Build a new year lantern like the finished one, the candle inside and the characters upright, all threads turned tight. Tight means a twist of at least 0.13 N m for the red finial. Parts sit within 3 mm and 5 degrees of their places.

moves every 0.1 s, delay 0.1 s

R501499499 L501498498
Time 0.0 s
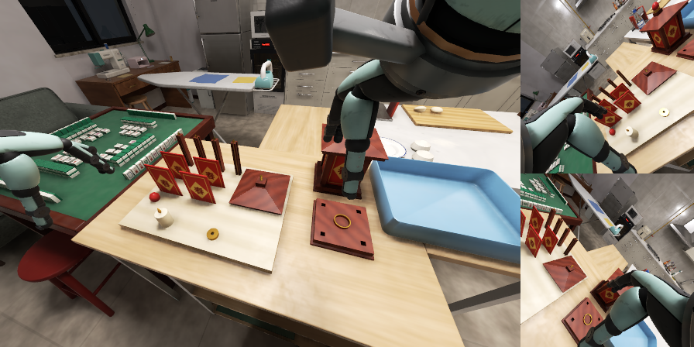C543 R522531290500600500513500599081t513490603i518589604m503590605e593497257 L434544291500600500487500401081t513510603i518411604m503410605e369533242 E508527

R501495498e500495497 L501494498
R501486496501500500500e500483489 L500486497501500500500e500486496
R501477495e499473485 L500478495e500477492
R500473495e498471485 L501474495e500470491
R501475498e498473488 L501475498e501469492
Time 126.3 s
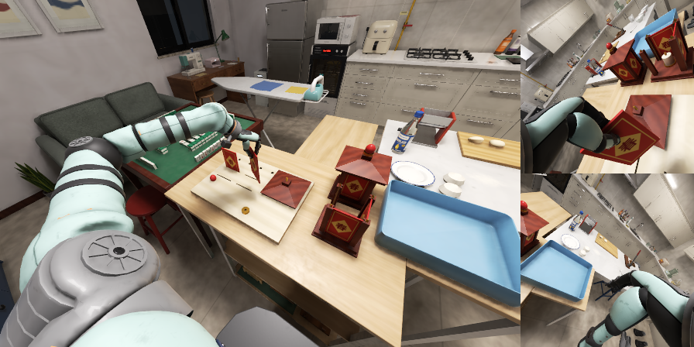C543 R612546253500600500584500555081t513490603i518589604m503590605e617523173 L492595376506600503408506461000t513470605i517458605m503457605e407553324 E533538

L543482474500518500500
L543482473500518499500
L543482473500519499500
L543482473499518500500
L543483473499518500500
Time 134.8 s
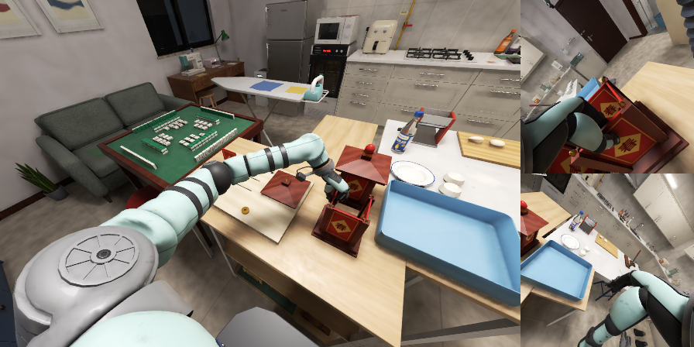C543 R612546253500600500584501555081t513490603i518589604m503590605e617523173 L554618338505600496415506552000t513470604i517458605m503457605e465579332 E533538

Lt500496499i500502499m500501499
Lt500501500i500499500m500501500
Lm500499500
L499497500t500501500i500497501m500498500
L499491500500499500500t500501500i500496501m500497500
L497484501500497500500t500502500i500495501m500496500
L491477506500493500500t500508500i500487500m500489500
L482473512500489500500t500512500i500482500m500486500e478484509
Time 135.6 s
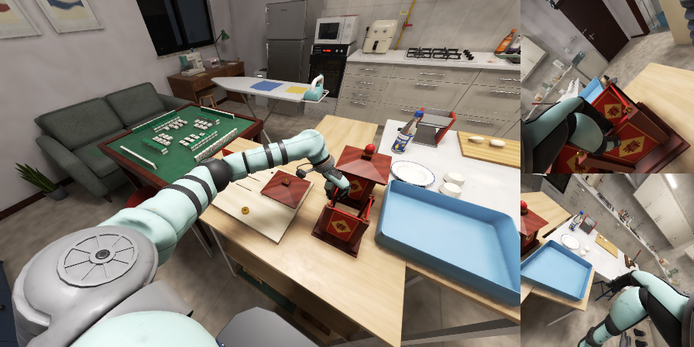C543 R612546253500600500584501555081t513490603i518589604m503590605e617523172 L554613339505600496413506549006t512474605i517457606m503453605e464577333 E533538

L472475520500485499500t500510500i500484500m500487500
L464479527500483499500t500504500i500491499
L460484531500482500500
L459489532500482500500
L458492532500482500500t500499500
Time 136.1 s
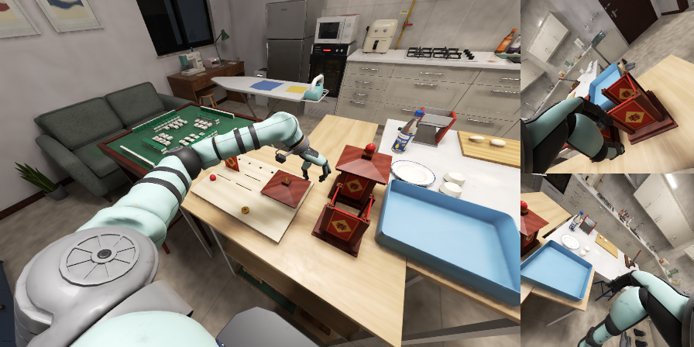C544 R612545253500600500583501555081t513490603i518589604m503590605e617523172 L537602353506600499402507521031t512483605i517440605m503439605e446569336 E533538

L458495531500482500500
L459496531500482500500
L459498532500482501500
L459499532500482501500
L458499532500482500500
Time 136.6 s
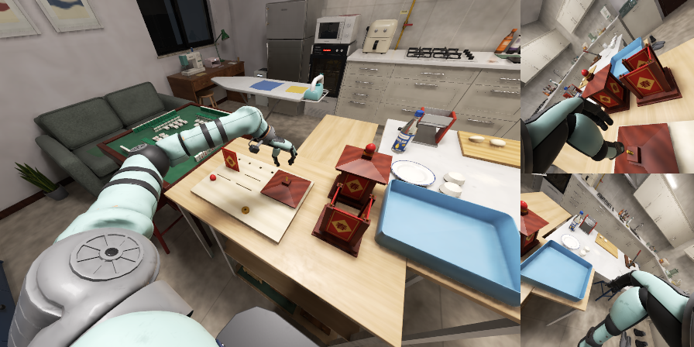C543 R612545253500600500584500555081t513490603i518589604m503590605e617523173 L514600371507600500401507486030t512482605i517440605m503439605e427565333 E533538

L458499532500482500500
L459500531501482501500
L460500531501482501500
L459500532500482500500
L459501532500482500500
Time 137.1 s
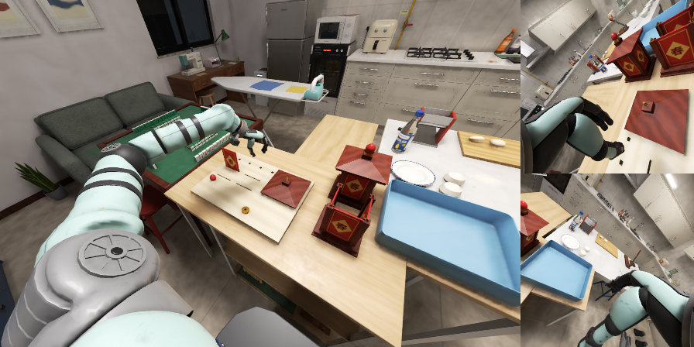C543 R612545253500600500584500555081t513490603i518589604m503590605e617523173 L491601389506600503412506453030t512482605i517440605m503439605e416560328 E533538

L459502531501482501500
L459503531501482501500
L460504531501482500500
L461506530501482500500
L463509528500483501500
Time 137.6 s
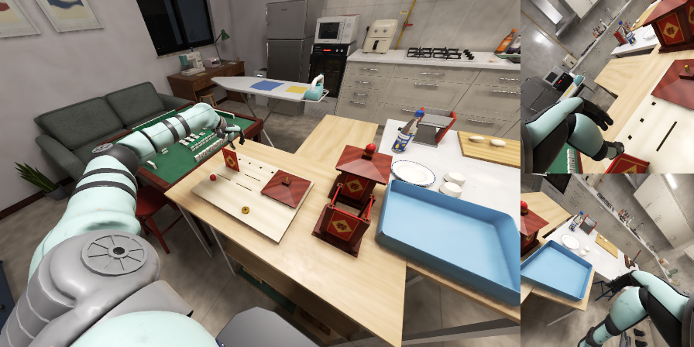C544 R612545253500600500584500555081t513490603i518589604m503590605e617523173 L468603408505600504434507426030t512482605i517440605m503439605e412559327 E533538

L471513522500485501500
L480515515501488501500
L490513508501493501500
L498509502
L500504499
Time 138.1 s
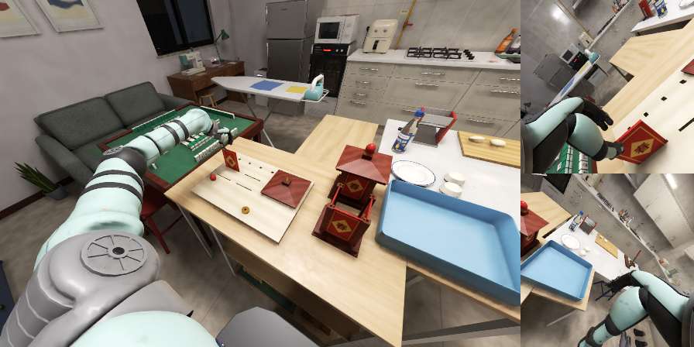C544 R612545253500600500584500555081t513490603i518589604m503590605e617523172 L456611417503600505451506413030t512482605i517440605m503439605e415562328 E533538

hold
hold
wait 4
L502498498
Le501496501
hold
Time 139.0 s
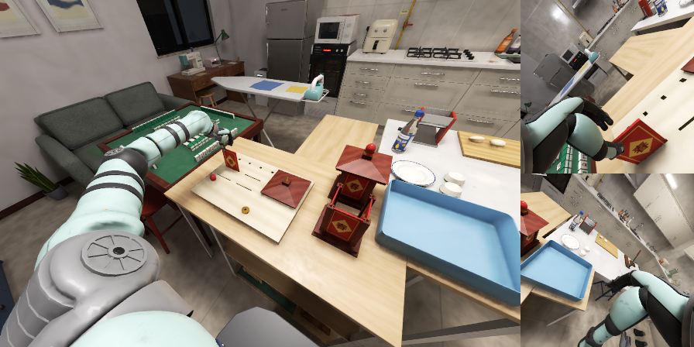C544 R612545253500600500584500555081t513490603i518589604m503590605e617523173 L457612417503600505451506413030t512482605i517440605m503439605e415563328 E533538

hold
hold
L500505498500499500500t500494500i500505500m500505500
L501512498
L501516499t500494500i500505500m500505500
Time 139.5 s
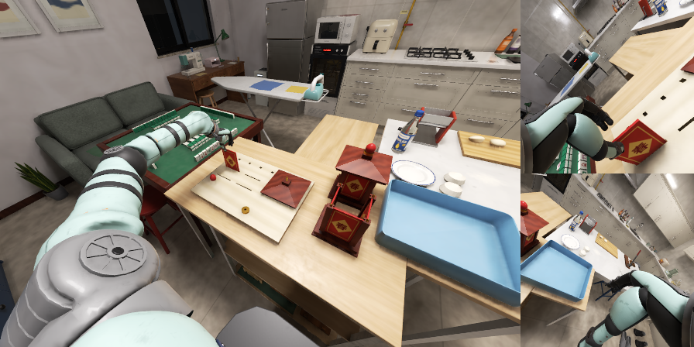C544 R612545253500600500584500555081t513490603i518589604m503590605e617523173 L457613417503600505451506413029t512481605i517440605m503440605e415562328 E533538

L500517499500500499500t500495500i500505500m500505500
L500514499t500496500i500505500m500505500
L500509499t500495500i500505500m500505500
L500504498t500495500i500506500m500505500
Lt500495500i500506500m500505500
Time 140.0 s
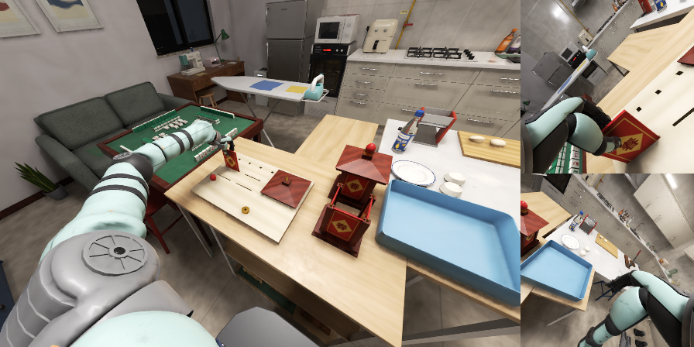C544 R612545253500600500584500555081t513490603i518589604m503590605e617523172 L457622417504600505451506413013t513473605i517448605m503448605e417567328 E533538

Lt500495500i500506500m500505500
Lt500495500i500506500m500505500
Lt500494500i500505500m500505500
Lt500497499i500503499m500501499
Lt501493497i500504498m500502498
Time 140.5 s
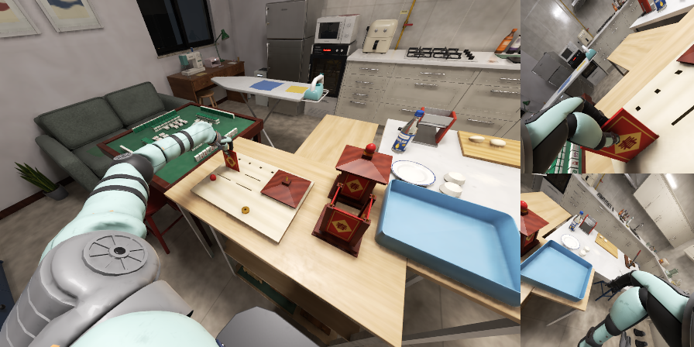C544 R612545253500600500584500555081t513490603i518589604m503590605e617523173 L457622417503600505451506413002t513469605i517455606m503454606e417567328 E533538

Lt501489495i500506497m501503498
L500497499t501488495i500507497
L500490499t501490497
L501482498t501491497
L507475494t501492498i499506498
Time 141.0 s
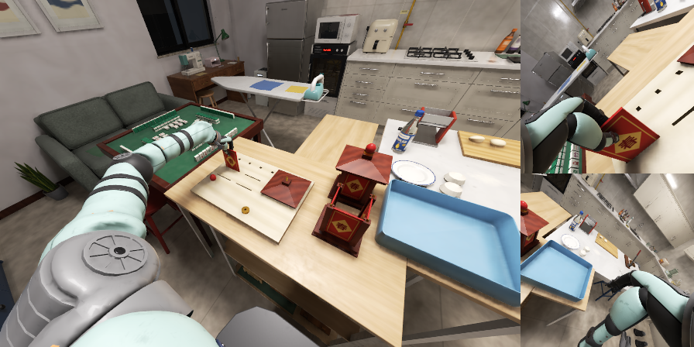C544 R612545253500600500584500555081t513490603i518589604m503590605e617523172 L457621417503600505452506413000t513467604i518456606m504454605e417567328 E533538

L514470490m500503499
L524470483i499505498
L533472478t501492497m500502499
L537476475
L539479474500500500500
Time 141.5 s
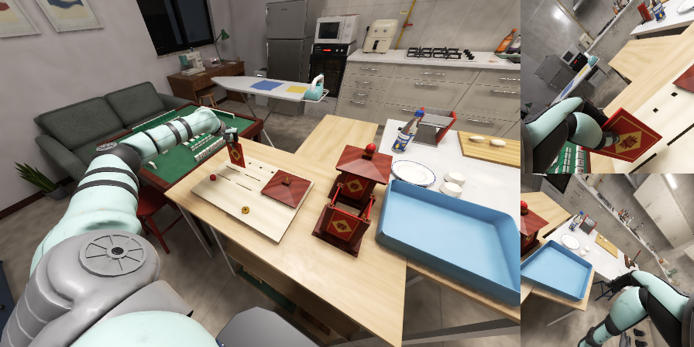C544 R612545253500600500584500555081t513490603i518589604m503590605e617523173 L468607410503600505452506413000t513468605i518456606m504454606e413559327 E533538

L540480473
L540481473t501493498
L540482473
L540483473
L540483473
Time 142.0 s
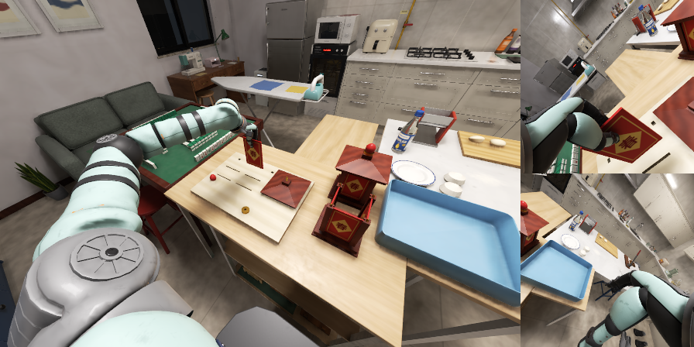C544 R612545253500600500584500555081t513490603i518589604m503590605e617523173 L490597396503600506452507413000t513468605i518456605m504454605e417555329 E533538

L540483473
L540484473
L540485473
L540484473
L541484473
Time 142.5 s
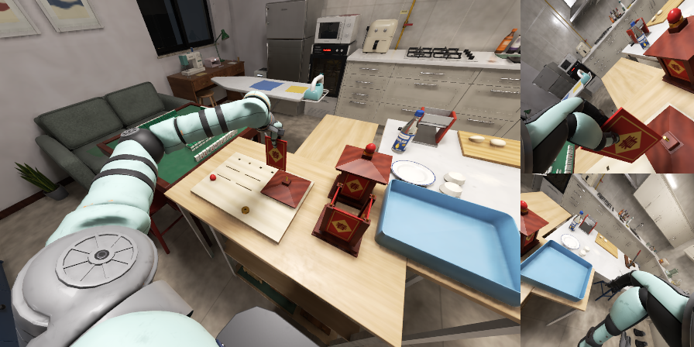C544 R612545253500600500584500555081t513490603i518589604m503590605e617523173 L512589381503600506452506413000t513468605i518456605m504454605e429554335 E533538

L540485473
L540484473
L540485473
L540485473
L540486473
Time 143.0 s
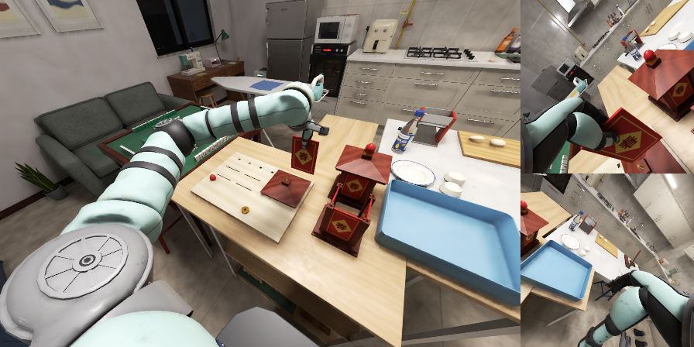C544 R612545253500600500584500555081t513490603i518589604m503590605e617523173 L535581367503600505452506413000t513468605i518456605m504454605e448552338 E533538

L540487473500499500500
L540488473
L540489473
L539492473
L537496475
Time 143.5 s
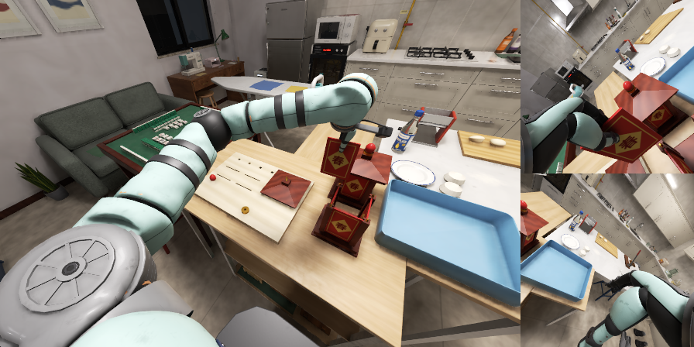C544 R612545253500600500584500555081t513490603i518589604m503590605e617523173 L558575352502600505453506412000t513468605i518456605m504454605e472546336 E533538

L528502480
L518509486
L508510493
L501507498
L498503500
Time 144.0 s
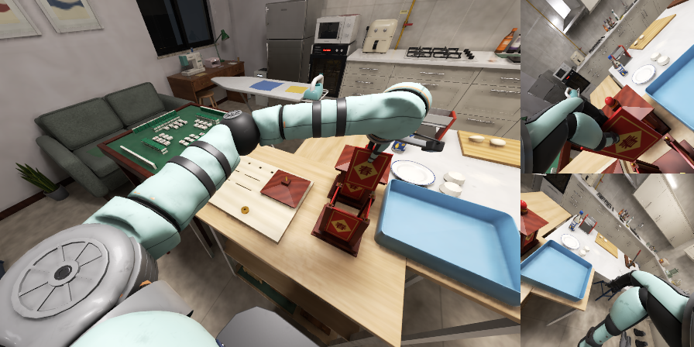C543 R612545253500600500584501555081t513490603i518589604m503590605e616523173 L572578343502600505453506412000t513468605i518456605m504454605e485547331 E533538

hold
hold
hold
hold
hold
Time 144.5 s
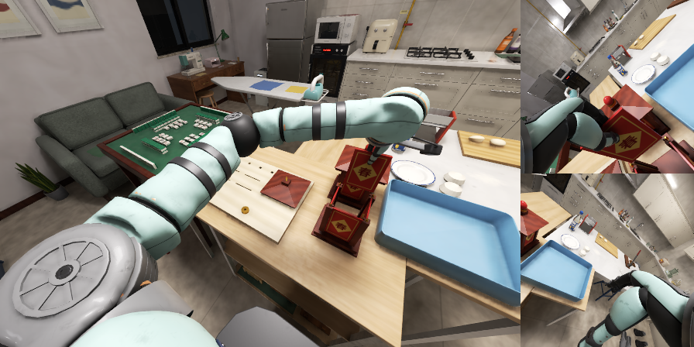C543 R612545253500600500584501555081t513490603i518589604m503590605e616523173 L572579343503600505453506412000t513468605i518456605m504454605e486548331 E533538

hold
hold
Lt502492497i499504498m500503498
L497498500
L496499500
